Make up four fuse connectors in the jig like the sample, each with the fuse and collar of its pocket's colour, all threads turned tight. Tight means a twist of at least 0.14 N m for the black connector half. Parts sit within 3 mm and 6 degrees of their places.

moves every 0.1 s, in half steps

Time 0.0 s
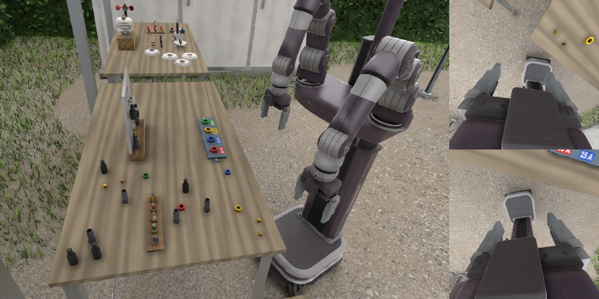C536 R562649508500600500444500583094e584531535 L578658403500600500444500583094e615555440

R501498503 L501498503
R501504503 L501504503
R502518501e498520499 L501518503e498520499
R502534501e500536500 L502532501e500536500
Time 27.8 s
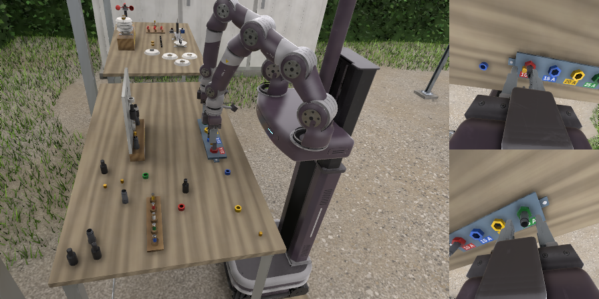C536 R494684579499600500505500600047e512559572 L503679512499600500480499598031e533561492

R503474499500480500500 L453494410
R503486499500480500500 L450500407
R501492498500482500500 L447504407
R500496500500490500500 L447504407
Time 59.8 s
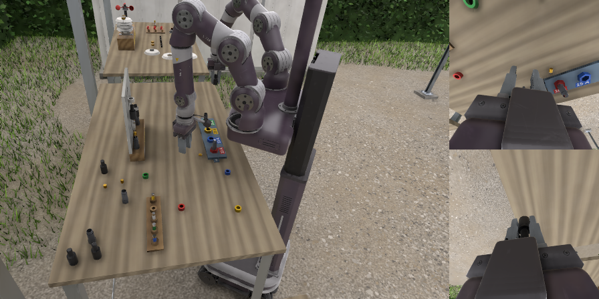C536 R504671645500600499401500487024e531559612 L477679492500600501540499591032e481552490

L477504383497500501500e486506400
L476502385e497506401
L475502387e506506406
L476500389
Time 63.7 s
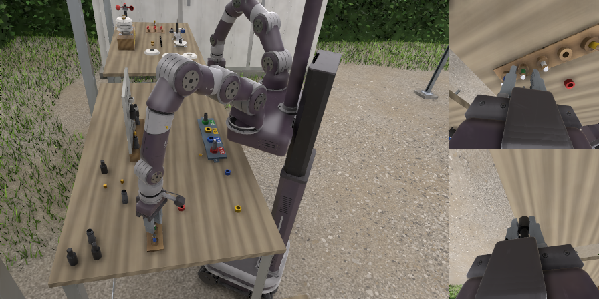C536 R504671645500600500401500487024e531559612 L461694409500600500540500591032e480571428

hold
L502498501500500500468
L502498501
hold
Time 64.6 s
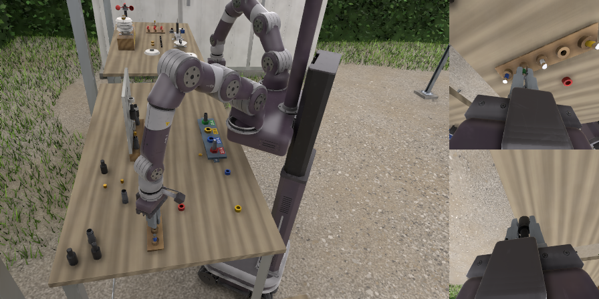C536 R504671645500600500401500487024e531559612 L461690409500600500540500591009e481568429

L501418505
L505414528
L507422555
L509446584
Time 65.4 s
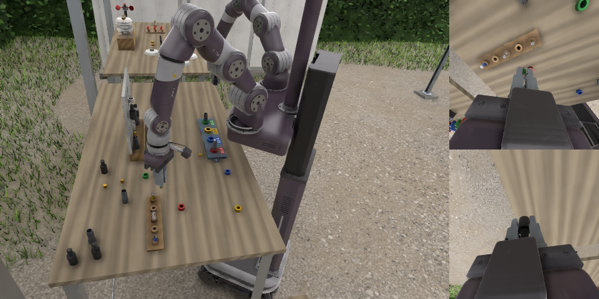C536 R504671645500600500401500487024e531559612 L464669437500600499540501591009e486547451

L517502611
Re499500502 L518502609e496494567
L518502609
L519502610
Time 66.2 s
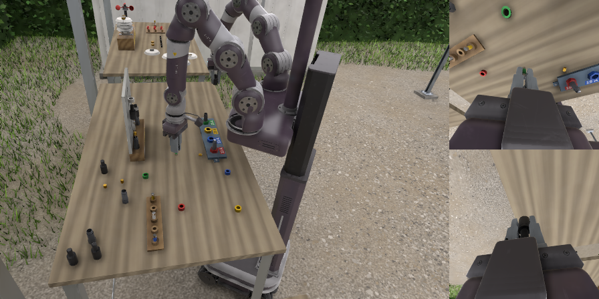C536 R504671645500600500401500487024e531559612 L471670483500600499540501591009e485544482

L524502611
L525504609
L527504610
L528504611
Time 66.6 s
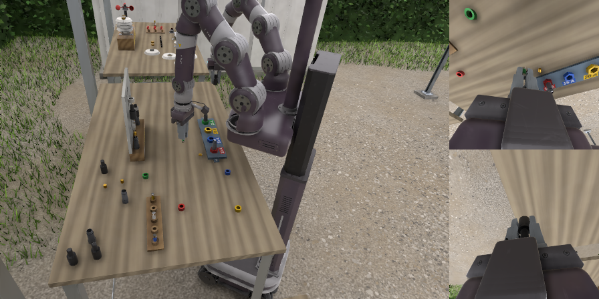C536 R504671645500600500401500487024e531559612 L475671506500600499540501592009e489545500

L529504609
L530502608
L530502608
L530502608
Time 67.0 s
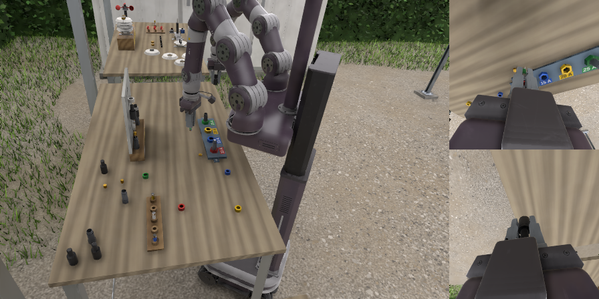C536 R505671645500600499401500487024e531559612 L481671529499600498540502591009e496547515

L530502608
L531502606
L532502604
L532502604
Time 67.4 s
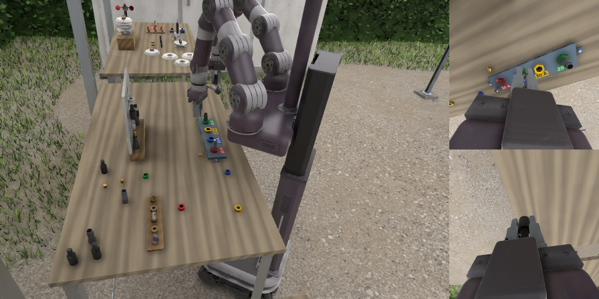C536 R505671645500600499401500487024e531559612 L487672552499600498540502592009e503551526

L532504604
L531506594
L528506583
L522508561
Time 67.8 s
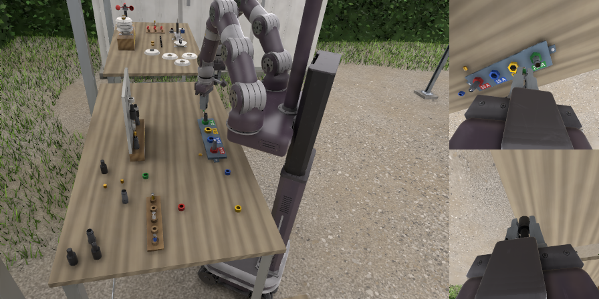C536 R505671645500600499401500487024e531559612 L493673572499600499540502591009e508558536

L515510541
L509510524504500500500
L506508510
L502504504
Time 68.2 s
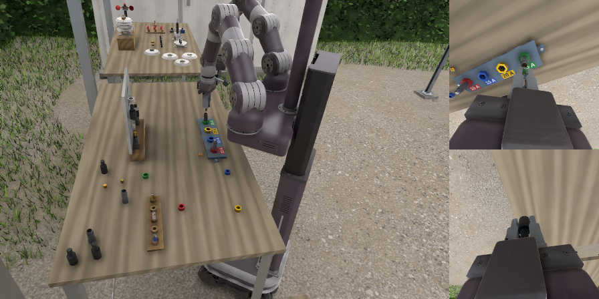C536 R505671645500600499401500487024e531558612 L495676579499600500540500591009e509562539

hold
L501500498
hold
hold
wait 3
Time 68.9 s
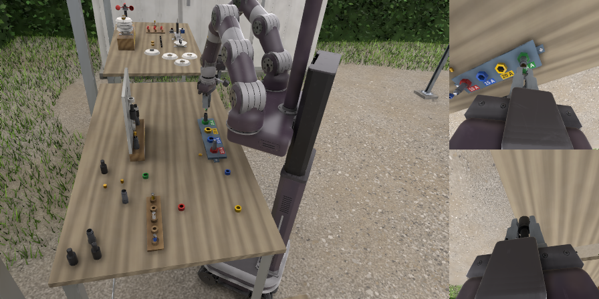C536 R505671645500600499401500487024e531559612 L495676579499600500540500591009e509562540

L499498495
hold
L500498496
hold
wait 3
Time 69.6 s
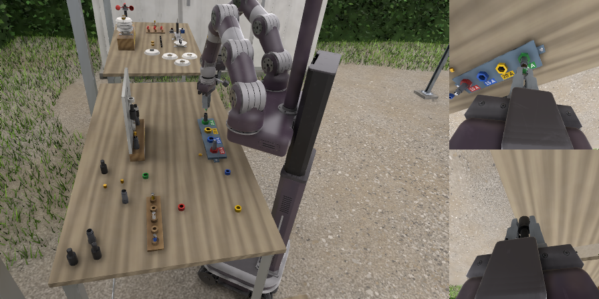C536 R505671645500600499401500487024e531559612 L495676579499600500540500591009e509562539

hold
L501506498
L501514498
L501518498
L502518497
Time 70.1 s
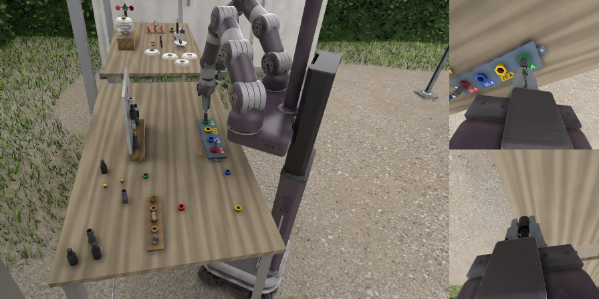C536 R505671645500600499401500487024e531559612 L495679579499600500540500591009e509564541

L501518498
L499518497
L500518496
L502516497
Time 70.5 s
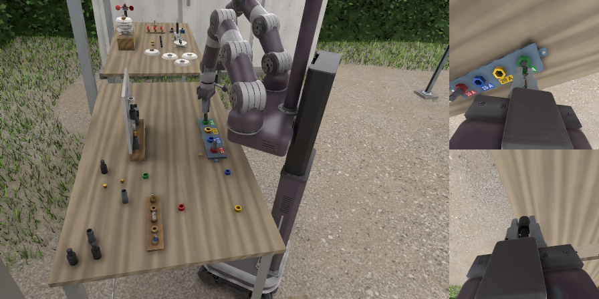C536 R505671645500600499401500487024e531559612 L495683579499600500540500591009e508567542

L501508498
hold
hold
L501502498500500500516
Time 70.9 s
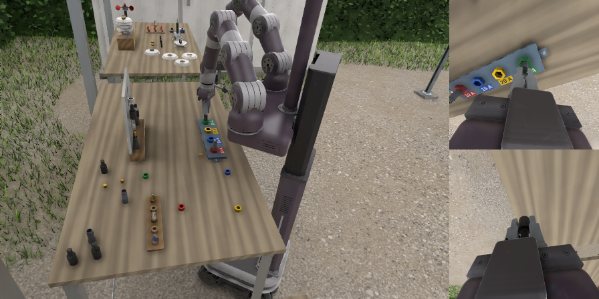C536 R505671645500600499401500487024e531559612 L495684579499600500540500591009e508567543

L501500498
L501482498
L500458496
L498436487
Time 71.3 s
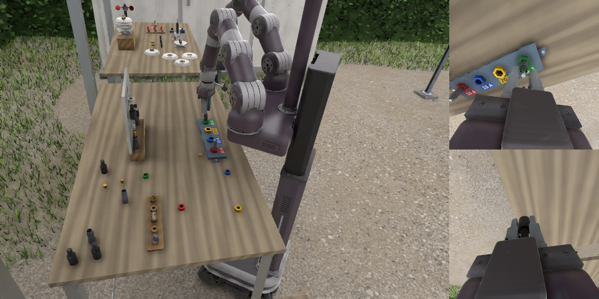C536 R504671645500600499401500487024e531559612 L495680579499600500540500591025e508565541

L492424474498498499522
L476436445498490499500
L463456416500480500500
L455480398500474500500
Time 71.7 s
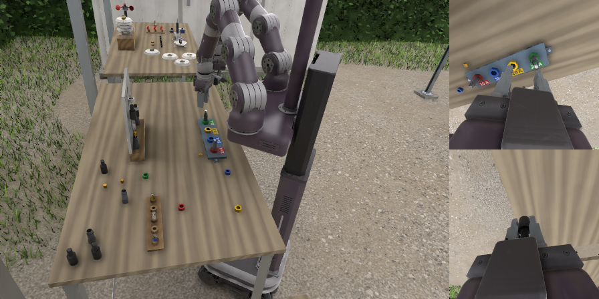C536 R505671645500600499401500487024e531559612 L490667568500600500534500594047e507553531

L453494394498472499500
L453504394498472499500
L453506394497472501500
L453508394497472501500
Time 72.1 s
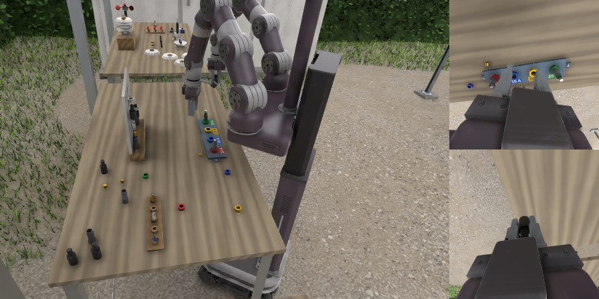C536 R504671645500600499401500487024e531559612 L480667547500600500514500599047e500548520

L451508393499472502500
L451508393499474502500
L449506392497474501500
L449508392497472501500
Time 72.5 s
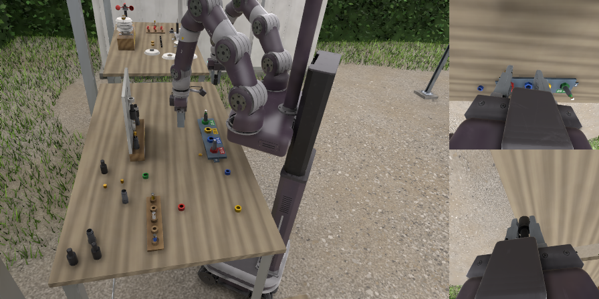C536 R505671645500600499401500487024e531559612 L469669525500600500494500600047e491547508

L448508394499472502500
L447506396499472502500
L447506396497472501500
L445508395497472501500
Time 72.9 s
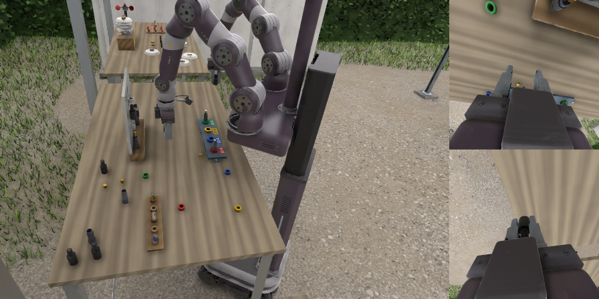C536 R504671645500600499401500487024e531559612 L458671503500600501474499597047e482548494

L444508396497474501500
L443506398497474501500
L443506398499472502500
L441508399499472502500
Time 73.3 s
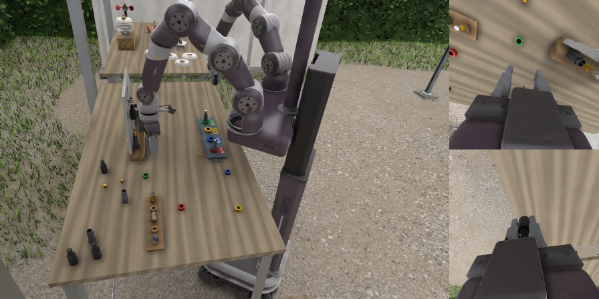C536 R504671645500600499401500487024e531559612 L445672482500600501455499590047e476552480

L440508401497472501500
L437508401497472501500
L433506404497474501500
L430506409497474501500
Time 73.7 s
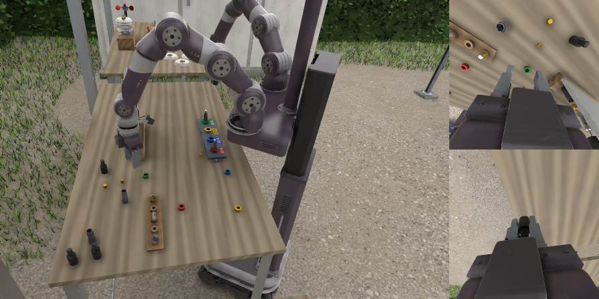C536 R504671645500600499401500487024e531559612 L432674462501600501439500579047e470559468

L423506417499472502500
L413508431499472502500
L407508453499472502500
L410506504499474502500
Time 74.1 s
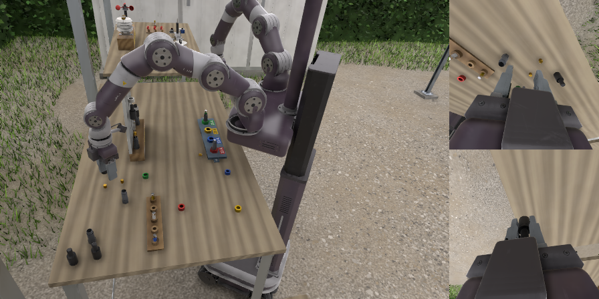C536 R504671645500600500401500487024e531559612 L414676447501600501424500565047e463571460

L421506553499474502500
L444506590498472503500
L465508605498472503500
L480508602499472502500
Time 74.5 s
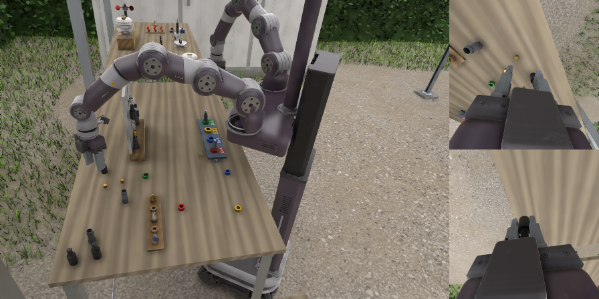C536 R504671645500600500401500487024e531559612 L400678463500600499413501549047e457579470

L490510589502474501500
L493512568502474501500
L496512546502474501500
L499510525502474501500
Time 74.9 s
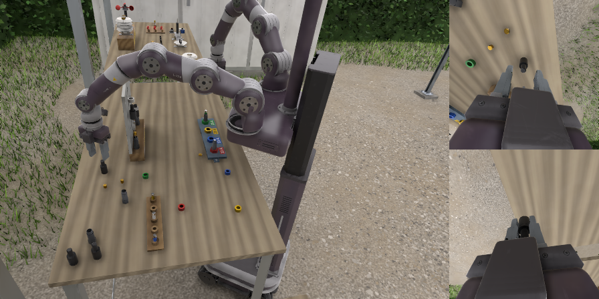C536 R504671645500600500401500487024e531558612 L399680478501600500405501530047e455582478

L500508512502476501500
L502504504500484500500
hold
hold
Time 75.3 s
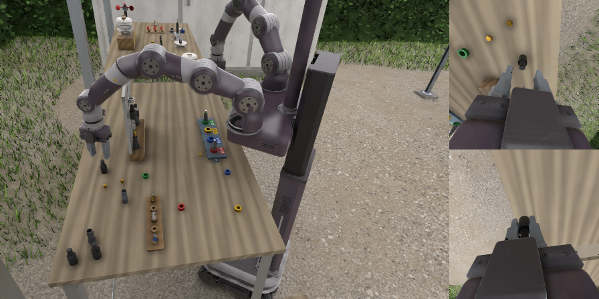C536 R504671645500600499401500487024e531558612 L398682480501600500402501519047e455583479

hold
hold
hold
L503498502
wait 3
L506528497
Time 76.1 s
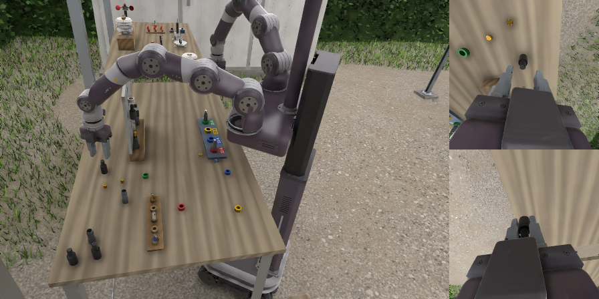C536 R504671645500600499401500487024e531558612 L399682480501600500402501519047e455583479

L509558496
L506574497
L502570497
L501546498
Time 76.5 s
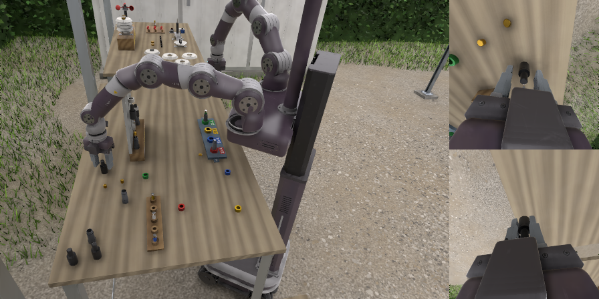C536 R504671645500600500401500487024e531558612 L400696480501600500402501519047e452593479

L503518499
L503502499
hold
L503498499500500500460
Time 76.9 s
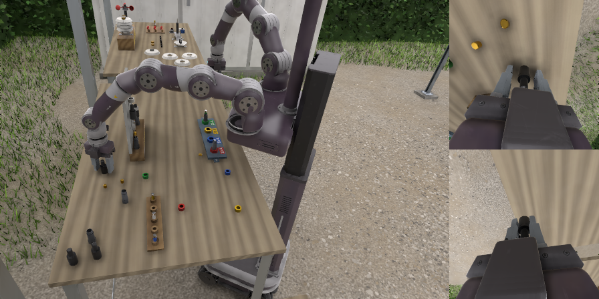C536 R505671645500600499401500487024e531558612 L400698480501600500402501519047e452595479

L502498501500500500460
L502498501500500500460
hold
L503496499
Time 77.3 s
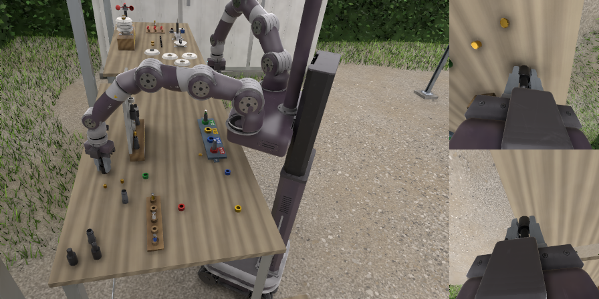C536 R504671645500600499401500487024e531558612 L400698480501600500402501519023e452595479

L503480499
L503460499
L503436499
L504416498
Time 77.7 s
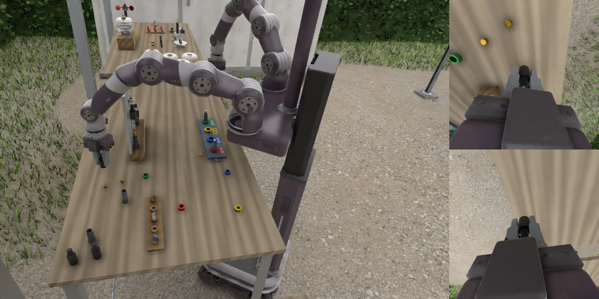C536 R504671645500600500401500487024e531558612 L400689480500600500402500519023e453589479

L505402496
L509398489
L522412462500496500500
L536434433500494500500
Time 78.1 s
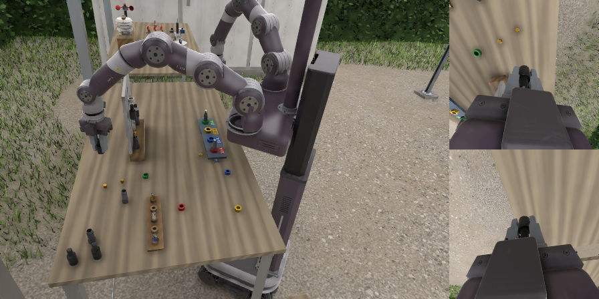C536 R504671645500600499401500487024e531559612 L404668472499600500401499517023e461570475

L551462416501492498500
L564482412501492498500
L579494423498492499500
L591500442498492499500
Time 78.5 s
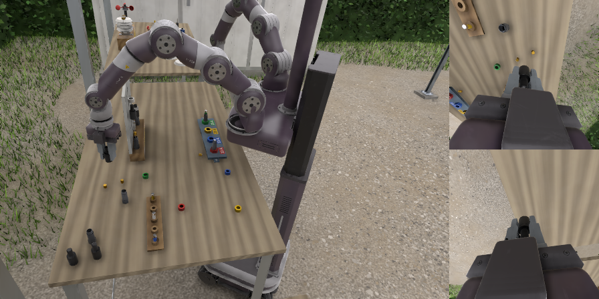C536 R504671645500600500401500487024e531559612 L417666458499600500401499512023e467562467

L601500473498492499500
L606500501499492497500
Re501502498 L602502531501492498500e534454513
L595502552501492498500
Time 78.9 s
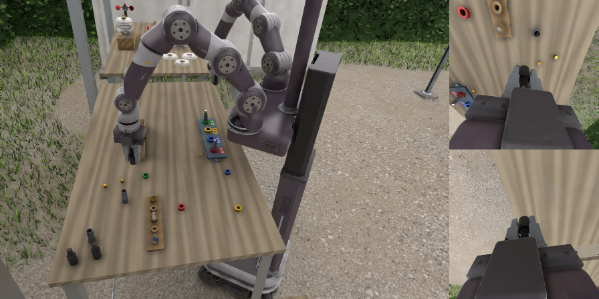C536 R504671645500600500401500487024e531559612 L438666460500600500400500506023e476552467

L587502569501492498500
L581502577501494498500
L575502582500494500500
L570502587500492500500
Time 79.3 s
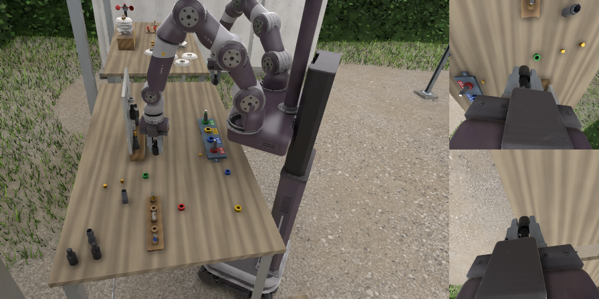C536 R504671645500600500401500487024e531559612 L455667476500600499400500500023e482546476

L565502591503492499500
L562502593503492499500
L561502595503492499500
L560502597503492499500
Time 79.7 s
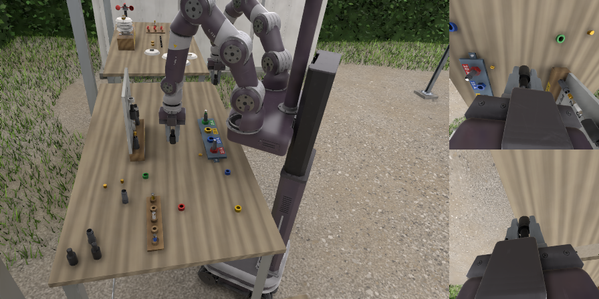C536 R504671645500600500401500487024e531559612 L467668496499600499400499494023e488544489

L557502597503492499500
L554500598503494499500
L554502598504494498500
L552504597504492498500
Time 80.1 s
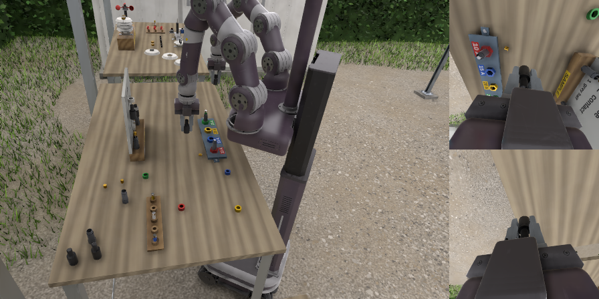C536 R505671645500600500401500487024e531559612 L480668519500600499401500488023e496544506

L545506586503492499500
L537508572503492499500
L526512552501492498500
L516512532501492498500
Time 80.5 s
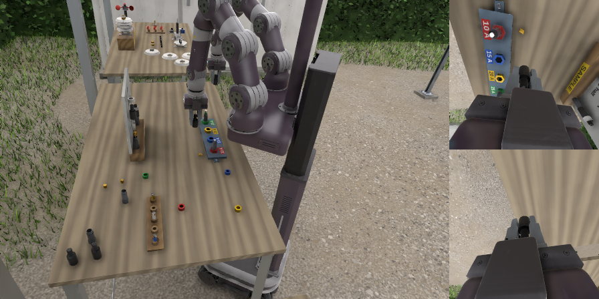C536 R505671645500600499401500487024e531559612 L485670530500600499401500483023e499546514

L509508517503492499500
L504504505503492499500
hold
hold
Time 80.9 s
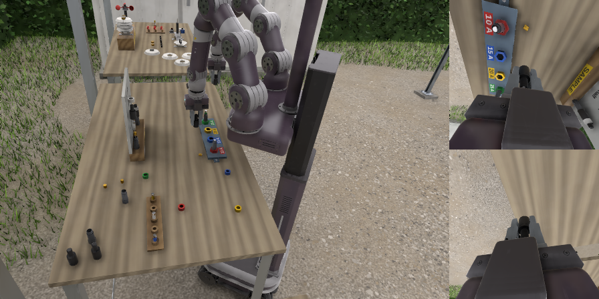C536 R505671645500600499401500487024e531559612 L486671532501600500402501479023e499547516

hold
B496500500
B483501500
B468503501
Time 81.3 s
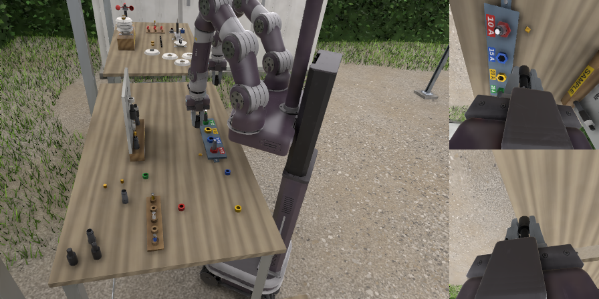C536 R507672644501600499401501487024e534559610 L488672531501600500402501479023e502547514

L511496493501500503500 B456504501
B453504501
B458504500
B472503500
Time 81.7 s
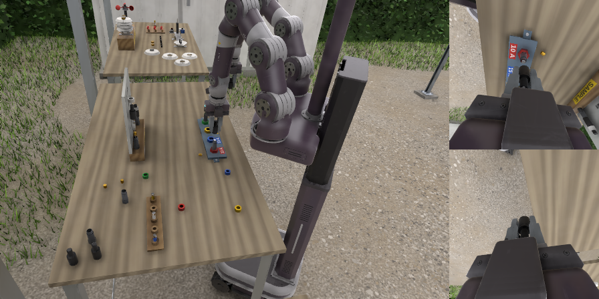C536 R526670633499600500401499487024e550558601 L508671520499600500402499479023e519547505

B489501500
hold
hold
hold
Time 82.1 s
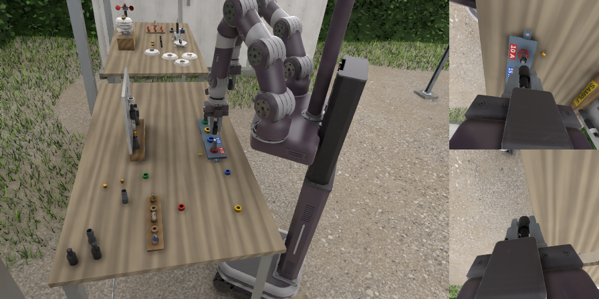C536 R524671634501600499401501487024e552559600 L506672521500600500402500479023e521547504

hold
hold
L503498495
hold
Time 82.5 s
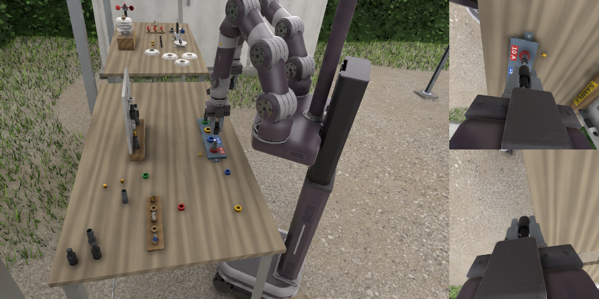C536 R526671633500600499401500487024e552559600 L507671520500600500402500479023e521547504

hold
hold
R493496480500492500500 L503506495
R483496462502482501500 L503514495
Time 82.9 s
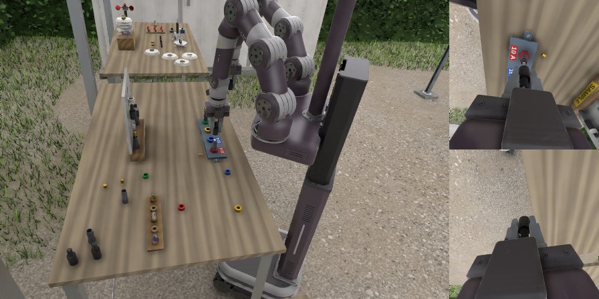C536 R524671631500600500401500483024e552559599 L507673520500600500402500479023e520548504

R469498445502480501500 L500514496
R459498430500480500500 L499508497
R451498416500480500500
R449498408497480501500 L501500498
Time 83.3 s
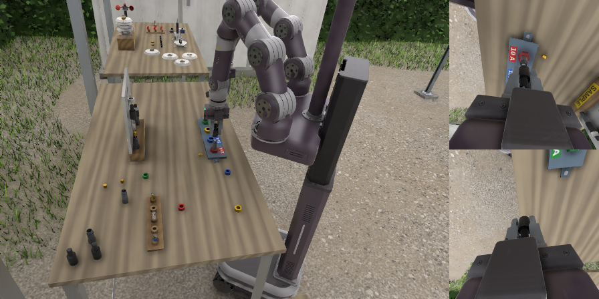C536 R515671616501600501405501468024e546557591 L507674520500600500402500479023e519549506

R447498405497480501500
R446496406499480502500
R446498406499480502500
R446500406499480502500
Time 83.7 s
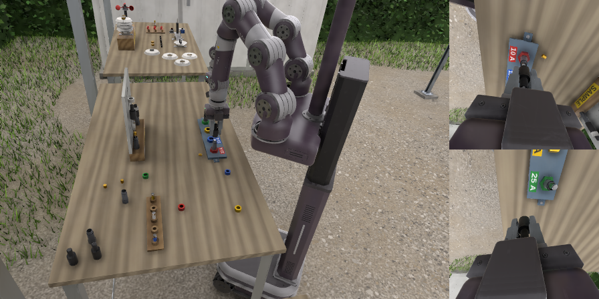C536 R503671596500600500411501454024e539556580 L507675520500600500402500479023e519549506

R451502414497480501500
R458504425497480501500
R467506444499480502500
R477508459500480500500
